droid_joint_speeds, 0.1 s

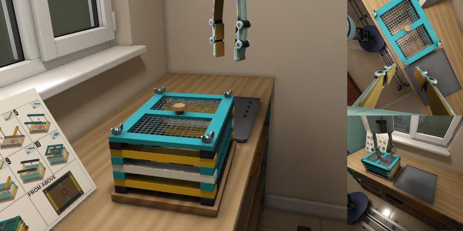R joints 25 27 114 0 39 -108, 628 -286 314, -1 0 -100, 99 -13 -1, 70. Torso joints 252. Base. Camera 31 433 492, 71 -60 -37, -66 -75 -5

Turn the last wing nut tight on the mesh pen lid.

done
